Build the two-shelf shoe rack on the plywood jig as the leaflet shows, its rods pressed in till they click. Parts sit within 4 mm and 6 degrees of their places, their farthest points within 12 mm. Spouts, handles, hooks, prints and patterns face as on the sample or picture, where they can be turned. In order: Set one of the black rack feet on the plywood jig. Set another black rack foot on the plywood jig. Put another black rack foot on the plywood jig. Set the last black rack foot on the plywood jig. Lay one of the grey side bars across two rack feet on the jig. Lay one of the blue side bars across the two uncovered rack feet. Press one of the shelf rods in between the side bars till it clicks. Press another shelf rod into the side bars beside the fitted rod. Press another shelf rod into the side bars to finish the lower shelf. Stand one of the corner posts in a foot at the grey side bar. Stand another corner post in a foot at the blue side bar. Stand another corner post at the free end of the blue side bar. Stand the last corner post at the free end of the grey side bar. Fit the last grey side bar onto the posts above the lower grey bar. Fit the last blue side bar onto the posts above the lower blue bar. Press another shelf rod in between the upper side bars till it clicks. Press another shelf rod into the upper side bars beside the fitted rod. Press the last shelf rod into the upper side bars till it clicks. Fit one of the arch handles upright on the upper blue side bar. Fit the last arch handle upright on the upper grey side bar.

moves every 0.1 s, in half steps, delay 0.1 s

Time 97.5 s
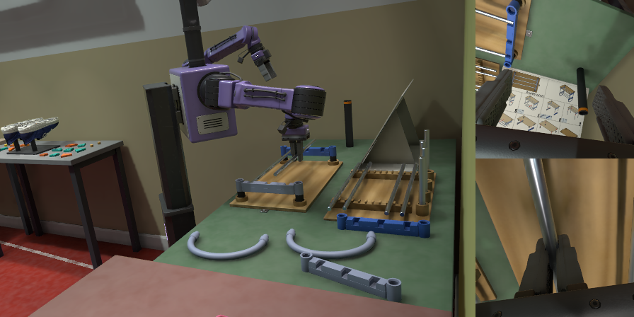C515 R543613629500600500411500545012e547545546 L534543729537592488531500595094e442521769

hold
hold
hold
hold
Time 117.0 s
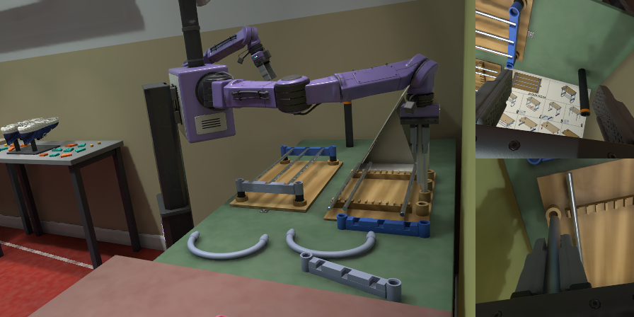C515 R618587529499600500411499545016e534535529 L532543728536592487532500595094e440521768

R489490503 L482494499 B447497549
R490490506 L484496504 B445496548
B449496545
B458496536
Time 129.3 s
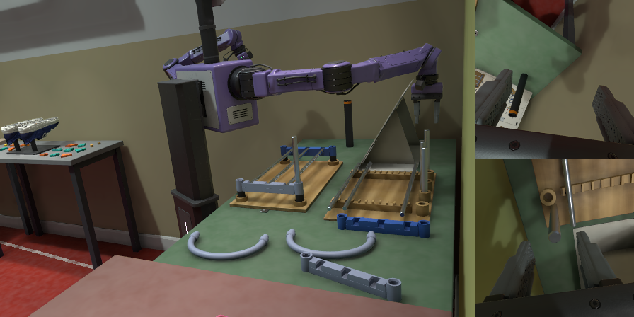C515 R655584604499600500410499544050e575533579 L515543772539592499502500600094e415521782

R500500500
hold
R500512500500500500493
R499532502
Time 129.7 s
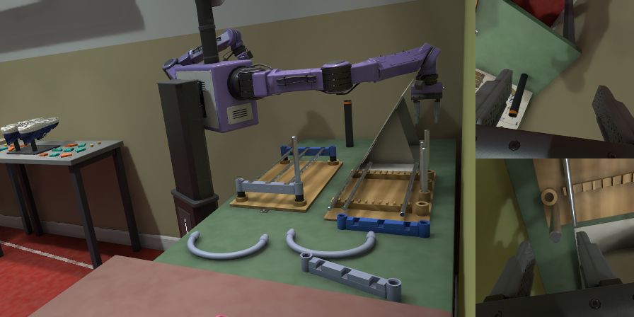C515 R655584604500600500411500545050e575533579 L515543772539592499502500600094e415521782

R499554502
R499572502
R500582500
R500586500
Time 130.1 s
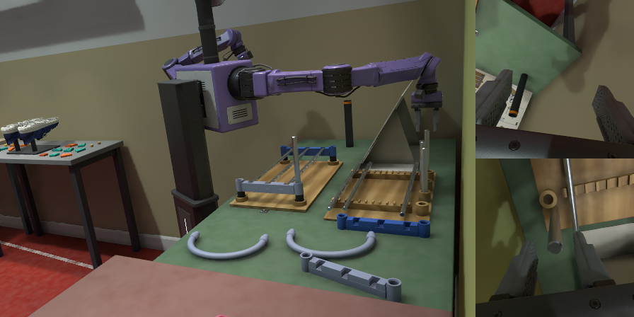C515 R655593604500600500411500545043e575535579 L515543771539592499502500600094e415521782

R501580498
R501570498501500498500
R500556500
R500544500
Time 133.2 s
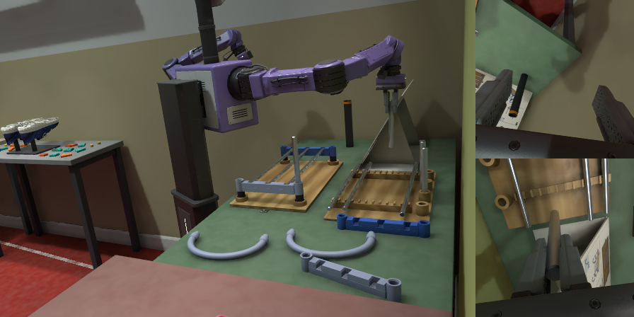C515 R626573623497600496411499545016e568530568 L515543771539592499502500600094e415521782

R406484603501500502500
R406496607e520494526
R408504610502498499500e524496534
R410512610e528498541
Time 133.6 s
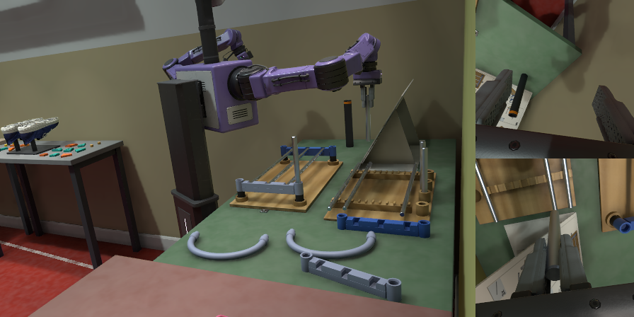C515 R610571640497600496411499545016e570529572 L515543771539592499502500600094e415521782

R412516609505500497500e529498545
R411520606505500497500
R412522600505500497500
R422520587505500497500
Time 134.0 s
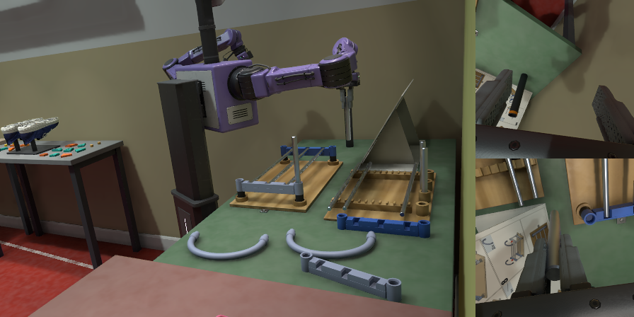C515 R598573656498600498411500545016e574528578 L515543772539592499502500600094e415520783

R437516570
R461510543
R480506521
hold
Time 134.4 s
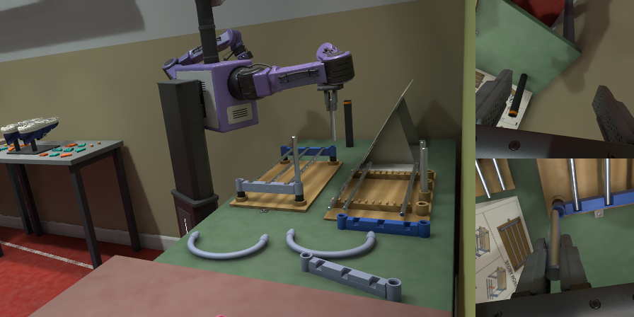C515 R586576669500600500411500545016e578527586 L515543772539592499502500600094e415521782

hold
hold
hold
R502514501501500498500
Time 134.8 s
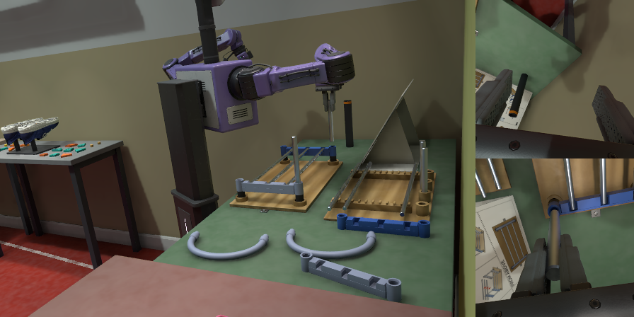C515 R585576670500600500411500545016e578527586 L515543771539592499502500600094e415521782

R502530501e501518498
R502538501e501524496
R502536501
R502530501
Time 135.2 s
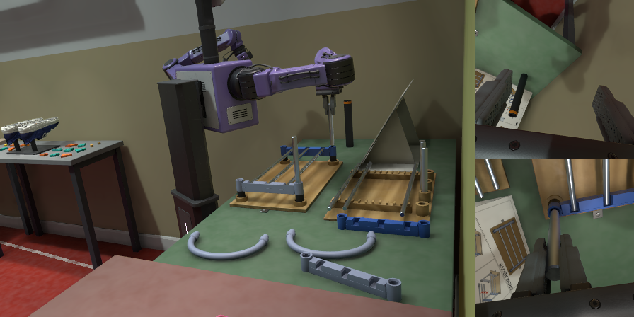C515 R586581670500600500411500545016e579530586 L515542772539592499502500600094e415521782

R500528500
R500528500
R502532499
R502532499
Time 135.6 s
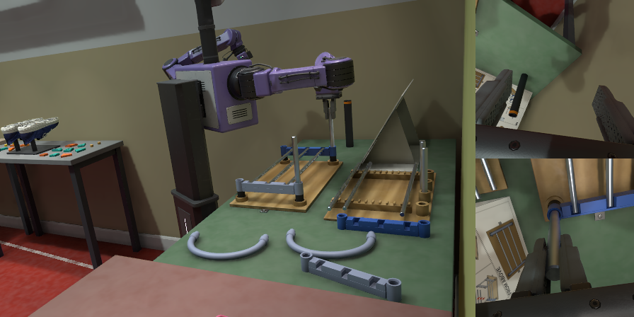C515 R586585670501600500410501545016e579531586 L515542771539592499502500600094e415520782

R504530499
R504530499
R504532499
R504534499
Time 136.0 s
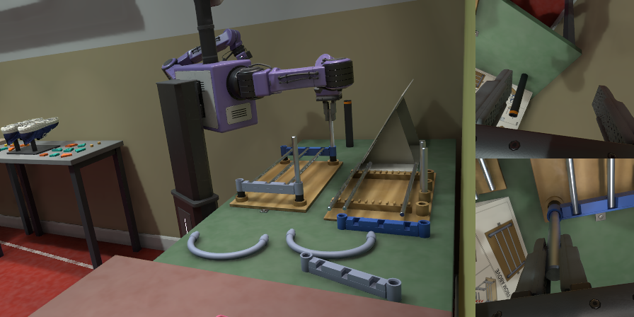C515 R586586670501600501411500545016e579532586 L514542771539592499502500600094e415520783

R504534499500500500500
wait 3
R502518499
R502502499501500498500
R502500501
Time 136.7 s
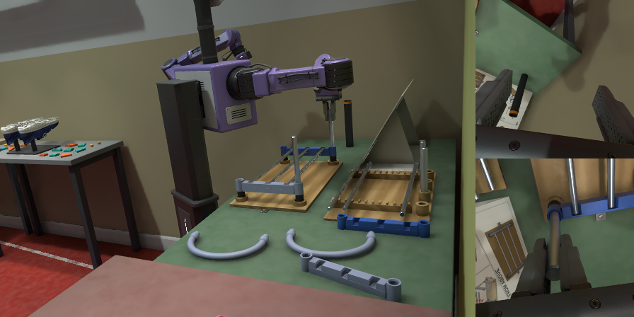C515 R585586670501600500411501545016e579531586 L514543771539592499502500600094e415521782

R500500500500500500531
R500500500
hold
hold
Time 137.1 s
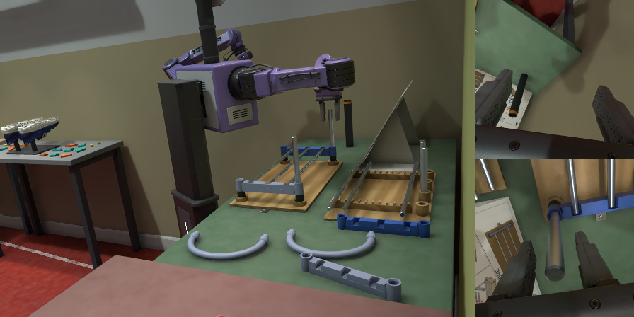C515 R586586670501600500411501545047e579531586 L515543772539592499502500600094e415521782

R500494500
R500470500
R501444498e499484498
R502428494
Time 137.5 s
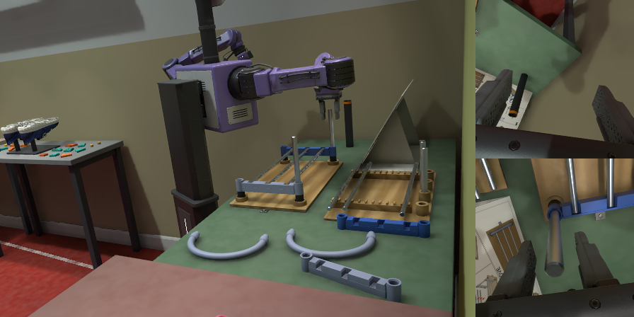C515 R586583670501600500411501545047e578531586 L515543772539592499502500600094e415520782

R507428483500500500503
R522438458
R538448428
R552460400499500498500
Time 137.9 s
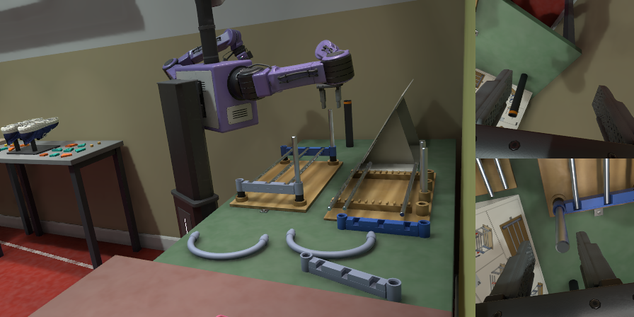C515 R588572666502600501411501545050e577527584 L515543772539592499502500600094e415521782

R561470384
R565480377
R570488374
R570498374
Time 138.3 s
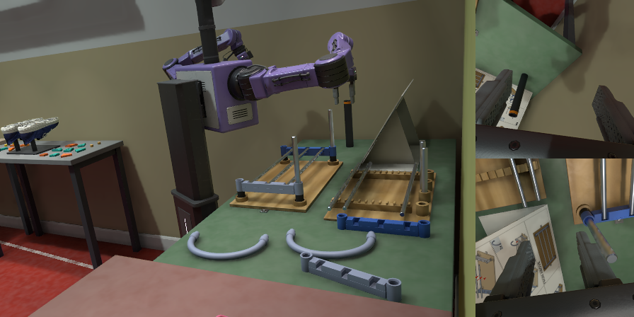C515 R599566644502600501411502545050e567528568 L515542771539592499502500600094e415521782

R572506373
R570514372
R570522372
R568528373
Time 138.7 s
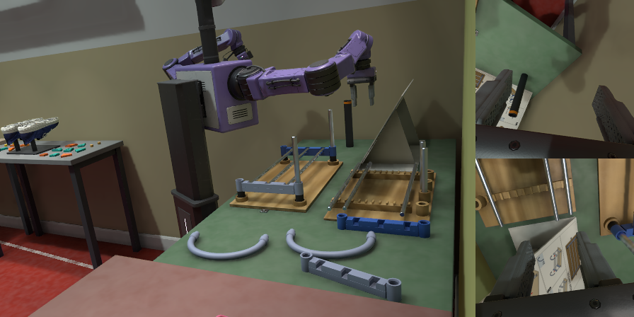C515 R611568623502600501411502545050e559531559 L515543771539592499502500600094e415521782

R566532373
R563536374
R563538374
R561540374
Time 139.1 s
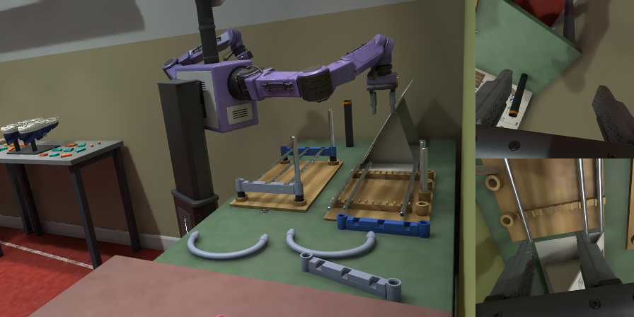C515 R621573605502600501411501545050e554533555 L515543771539592499502500600094e415521782

R561540374498500501500
R560540373
R557538377499500502500
R548534393
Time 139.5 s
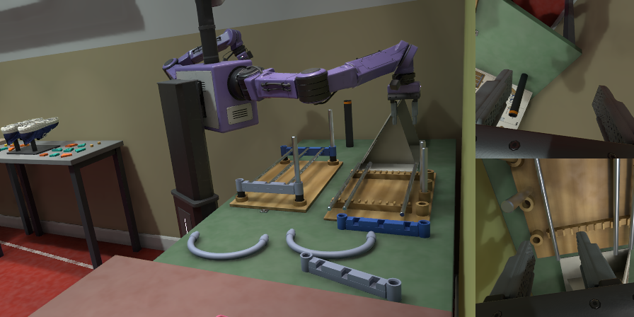C515 R631579584501600500410500545050e552535554 L515543771539592499502500600094e415521782

R538530413
R525520447
R514510473
hold
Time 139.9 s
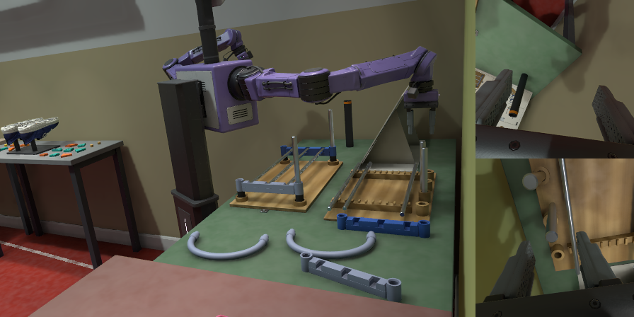C515 R637584570500600501411500545050e554534555 L515543771539592499502500600094e415521782

hold
hold
hold
R499520502498500501493
R501542504
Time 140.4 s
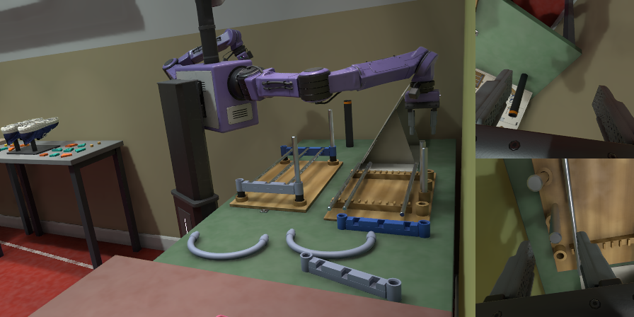C515 R637584569501600500410500545050e554534555 L515543771539592499502500600094e415521782

R501564504
R501576502
R500584500
R500584500
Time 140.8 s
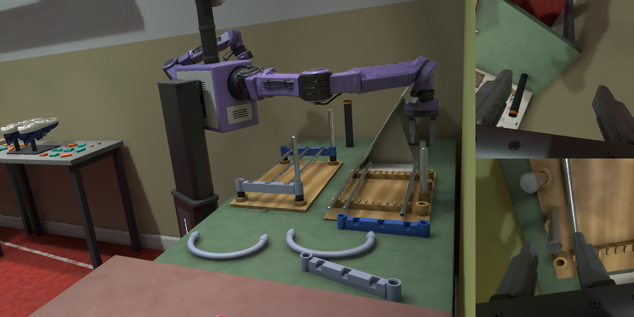C515 R637593570500600499411500545043e555535555 L515543772539592499502500600094e415521782

R500576500
R500566500
R498552499
R499538498
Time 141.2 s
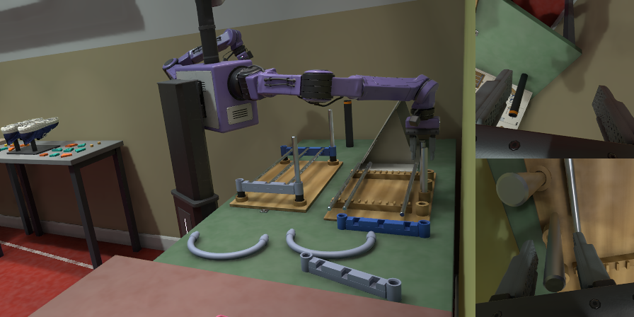C515 R637608570500600499410500544043e556536557 L515543771539592499502500600094e415521782

hold
R500510500
hold
hold
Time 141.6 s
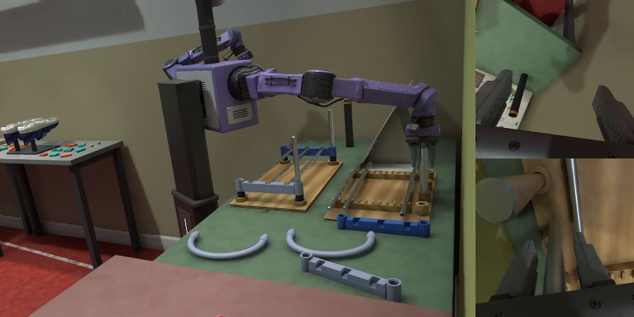C515 R637611570500600499410500545043e557536557 L515543771539592499502500600094e415521782

hold
R500498500500500500460
R500498500500500500460
R500500500500500500478
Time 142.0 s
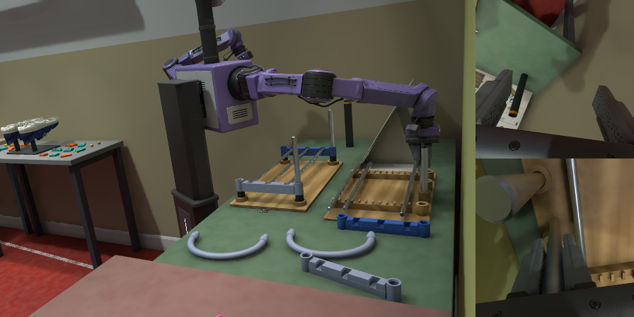C515 R637611570500600499410500545016e557536557 L515543771539592499502500600094e415521782

R500500500
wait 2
R500470500
R500438500
R500402500
R498386501
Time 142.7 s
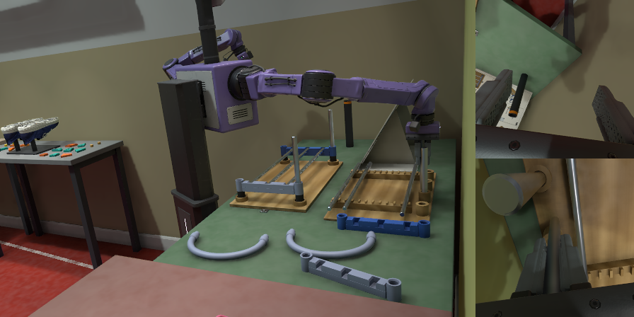C515 R637608570500600499410500545016e556536556 L515543771539592499502500600094e415521782

R492396508
R482418520
R465440544
R446452570
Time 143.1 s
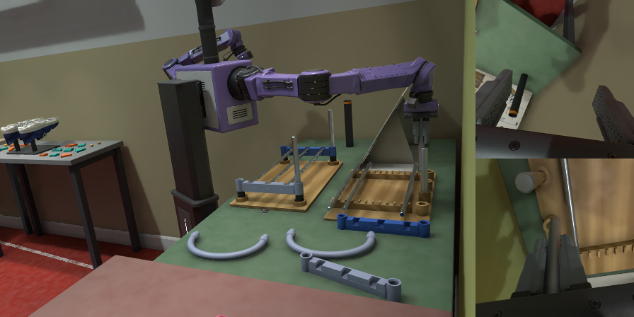C515 R636590571500600499411501545016e554535555 L515543772539592499502500600094e415521782

R430456591499500502500
R420458603
R417458608
R416460610499500504500
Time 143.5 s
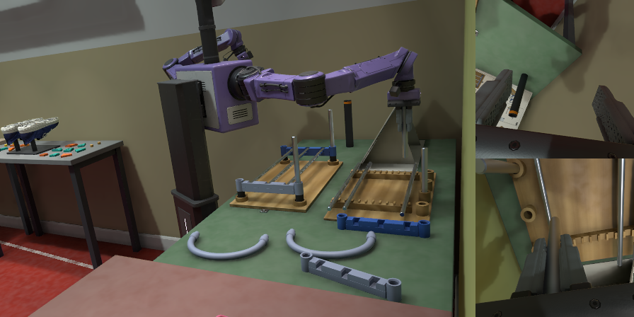C515 R626583584500600499411501545016e549536552 L515543771539592499502500600094e415521782

R414462609
R414464609
R412464609
R412466611
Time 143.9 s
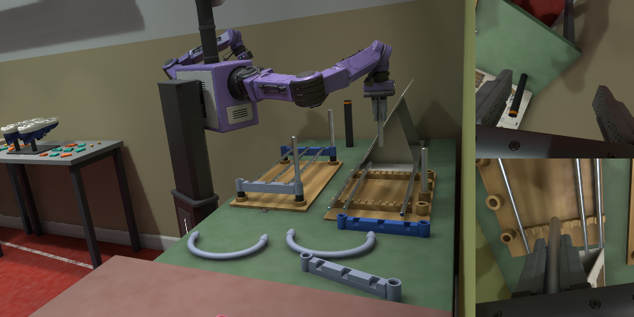C515 R610575605500600498411501545016e549536551 L515543771539592499502500600094e415521782

R412468611
R411472613
R409474612
R409478612499500504500
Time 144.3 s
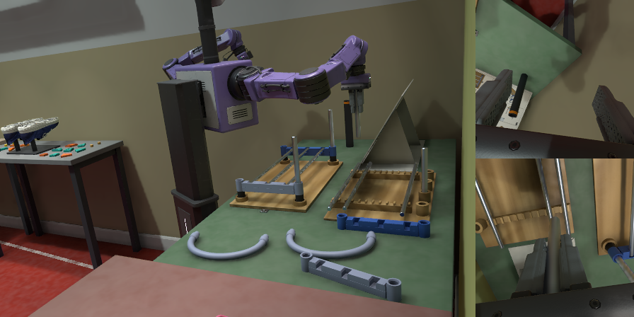C515 R596570623500600498411501545016e554533555 L515543771539592499502500600094e415521783

R407482612
R407484612
R407490612e565470567
R407494612502500501500e566472578
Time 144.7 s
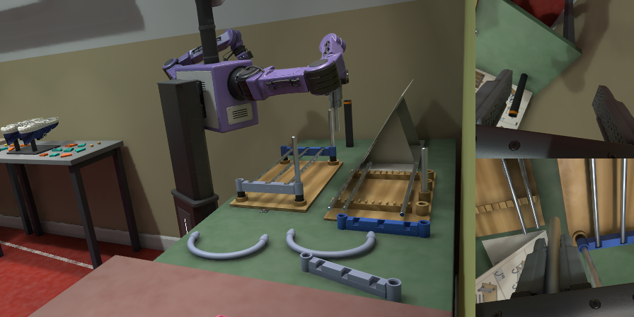C515 R581566641499600497411500545016e564528564 L515543771539592499502500600094e415521783

R405500611
R403504610
R405510611
R405516611504500501500e551472624
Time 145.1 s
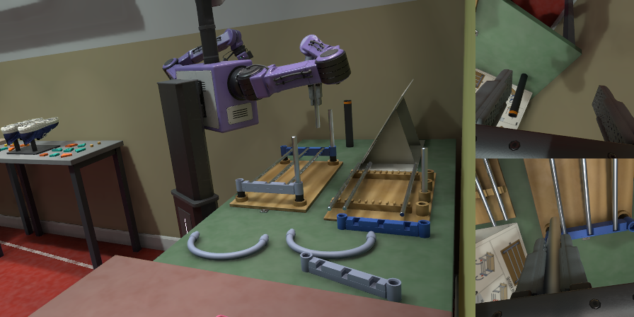C515 R566566660499600497411501545016e575522581 L515543771539592499502500600094e415520782

R405520611e543474632
R404526609e534482640
R406530607e526488642
R409534604504500501500e513492642
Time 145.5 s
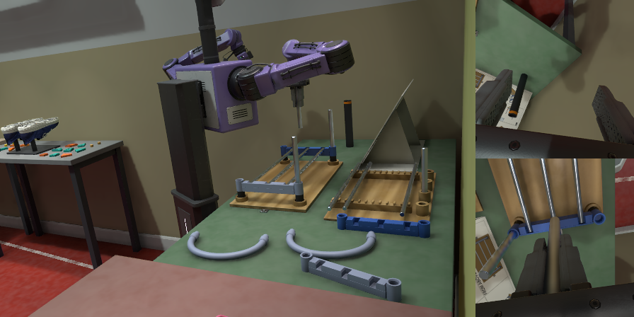C515 R553569675500600498411501545016e581518598 L515543772539592499502500600094e415521782

R421534590e503498625
R435530571e498504599
R459522545
R477512523502500501500
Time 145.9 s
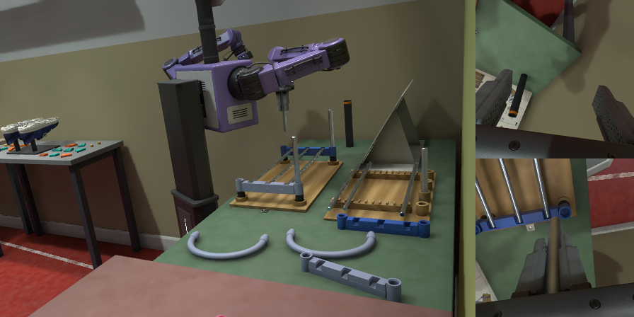C515 R539574691500600499411501545016e582517619 L515543772539592499502500600094e415520783

hold
hold
R500500500
hold
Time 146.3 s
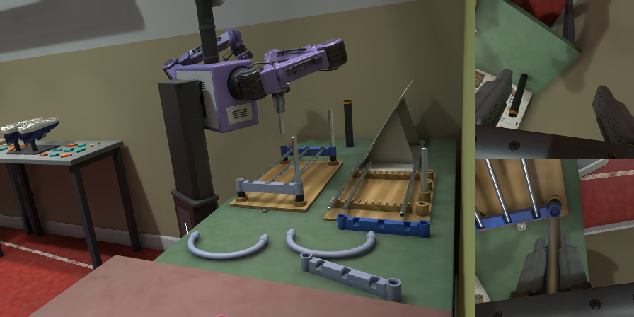C515 R537576694500600500411500545016e582518623 L515543771539592499502500600094e415521782

R500512500
R502532501
R502552501
R502562501e507542504
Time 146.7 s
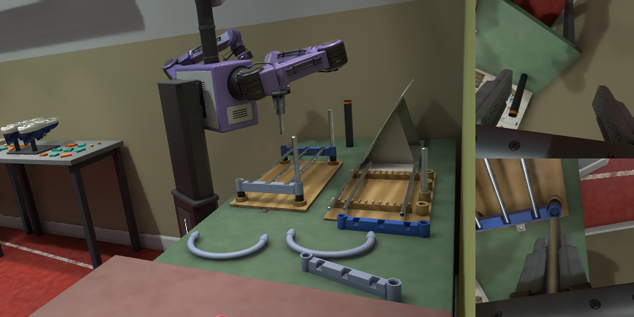C515 R537579694500600499411500545016e582519623 L515543772539592499502500600094e415521782

R500562500
R498556499
R498546499
R500538500
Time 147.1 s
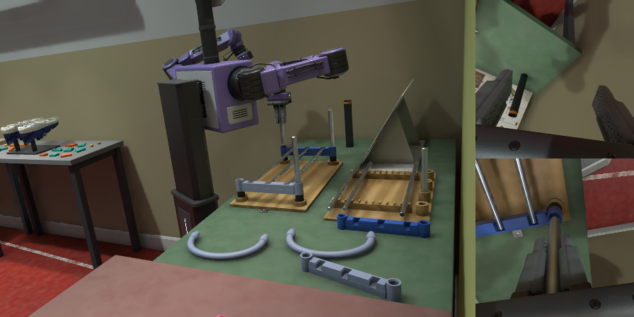C515 R537590694500600499411500545016e583526625 L515543772539592499502500600094e415521782

R500534500
R501532498e502524499
R502532501e502526499
R502534501e502528499
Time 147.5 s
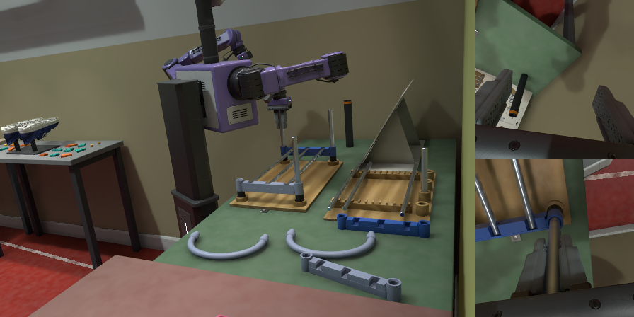C515 R537594694500600499411500545016e583528625 L515543771539592499502500600094e415521782

R504530501
R504530501
R504532501
hold
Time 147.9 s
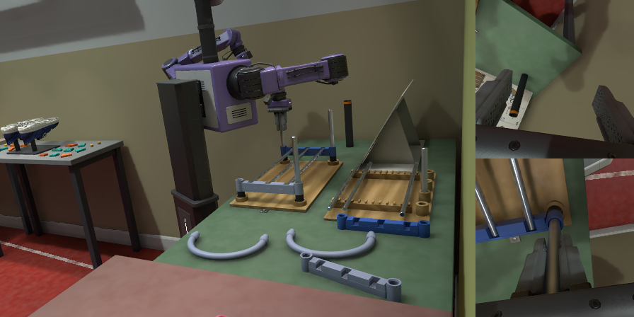C515 R537595694500600500410500545016e583530625 L514542771539592499502500600094e415520783

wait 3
R502516501
R502504501
R500500500
R500500500500500500531
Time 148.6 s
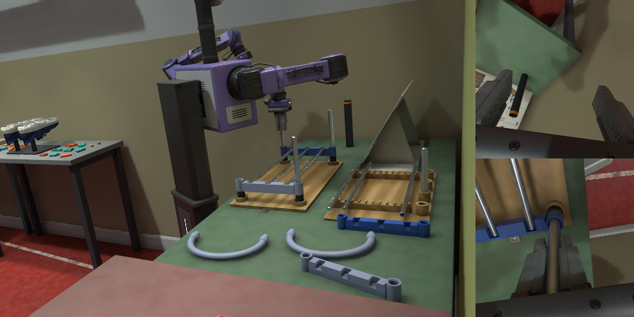C515 R537595694500600499410500545016e583530625 L515543771539592499502500600094e415521782

hold
hold
hold
R500494500
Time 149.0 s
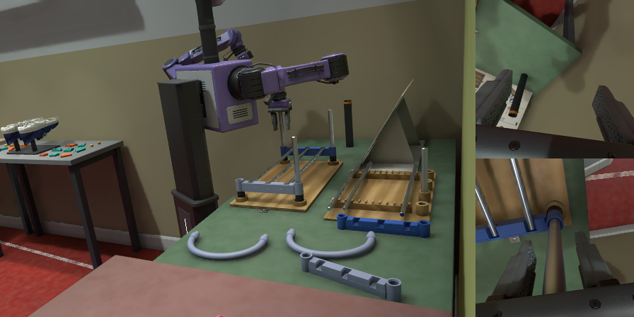C515 R537595694500600499410500545047e583529625 L515542772539592499502500600094e415520782

R502470501e499484498
R502440501500500500503e497466495
R502404499e494446490
R503380497e492430485
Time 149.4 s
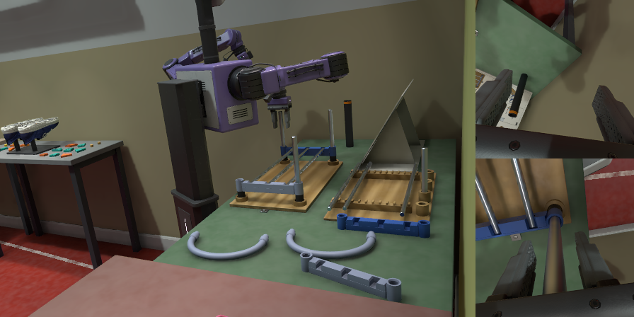C515 R537589694500600500410500545050e583525624 L515543772539592499502500600094e415521782

R508368488e489424472
R517368476e487426457
R535380456e487440432
R551396435e487456409
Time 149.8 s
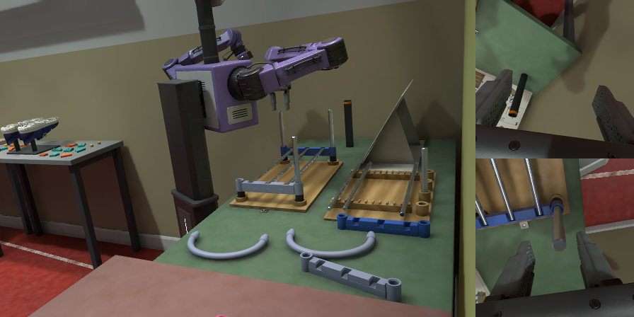C515 R539568692500600500410500545050e581513617 L515543772539592499502500600094e415521782

R567426415e488482385
R577452401499500498500e487506374
R583482392
R586500389
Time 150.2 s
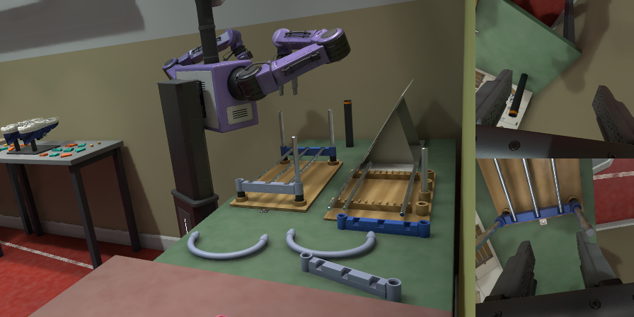C515 R550556678500600500410500545050e579512597 L515543772539592499502500600094e415521782

R587514387
R585522386
R583530386
R583532386
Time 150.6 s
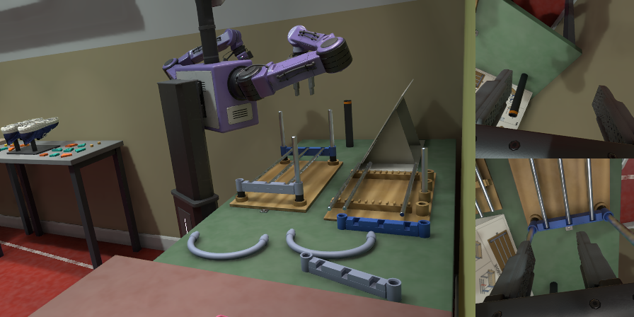C515 R564557659501600500410501545050e571520575 L515543772539592499502500600094e415521782

R581534385499500498500
R581534385
R582536383
R580536383498500499500
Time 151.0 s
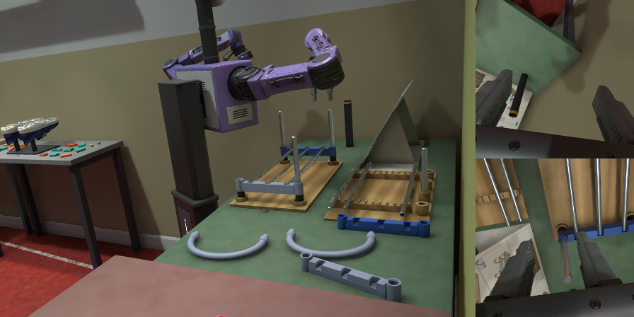C515 R576562643501600501410501544050e562527562 L515543771539592499502500600094e415521782

R580536383
R578534382e435532455
R578534382e440524463
R576532380
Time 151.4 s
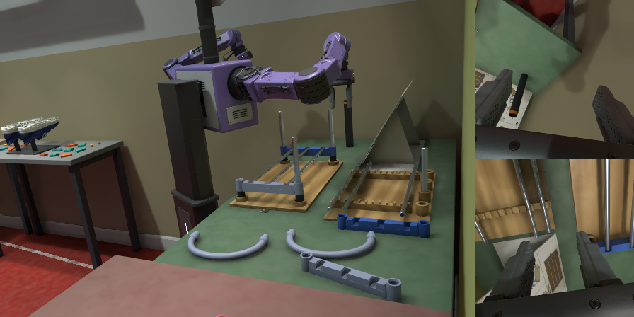C515 R591568622501600501410501544050e548536551 L515543771539592499502500600094e415521782

R576532380
R575532377
R575532377
R573532377498500501500
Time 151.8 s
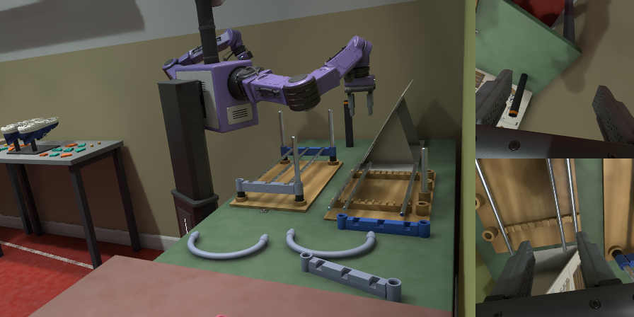C515 R602572605501600501410501544050e542538548 L515543771539592499502500600094e415521782

R573530377
R573530379
R571530376
R569530376
